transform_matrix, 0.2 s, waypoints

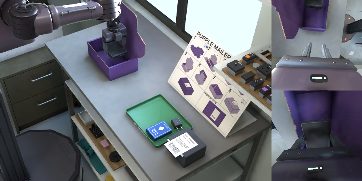R 528 -31 114, 0 0 -100, 100 -4 0, 88. L 511 207 220, -2 -31 -95, -100 4 0, 35. Base. Camera -205 -1352 1282, 39 60 -69, 84 -54 1
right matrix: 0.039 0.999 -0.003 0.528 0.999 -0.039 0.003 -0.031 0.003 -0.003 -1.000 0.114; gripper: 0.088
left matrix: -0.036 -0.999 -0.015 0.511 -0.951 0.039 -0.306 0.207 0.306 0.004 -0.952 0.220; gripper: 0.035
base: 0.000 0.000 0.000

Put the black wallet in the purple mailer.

right matrix: 0.039 0.999 -0.002 0.528 0.999 -0.039 -0.003 -0.031 -0.003 -0.002 -1.000 0.087; gripper: 0.078
left matrix: -0.036 -0.999 -0.016 0.511 -0.952 0.039 -0.304 0.207 0.304 0.004 -0.953 0.220
